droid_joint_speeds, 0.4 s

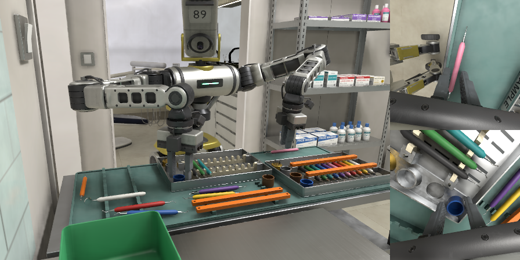R joints 91 63 -87 106 -89 93 98, 428 -297 42, 0 0 -100, 82 58 0, 36. L joints 116 38 -118 112 -69 78 -38, 373 152 42, -14 4 -99, 96 -23 -14, 19. Torso joints 388. Base. Camera 1096 -644 370, -83 49 -27, 50 86 0

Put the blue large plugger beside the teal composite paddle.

[0.08, -0.12, 0.02, -0.45, -0.06, 0.17, 0.25, 0.68, 0.00, 0.00, 0.00, 0.00, 0.00, 0.00, 0.00, 0.82, 0.000, 0.000, 0.000, 0.000]
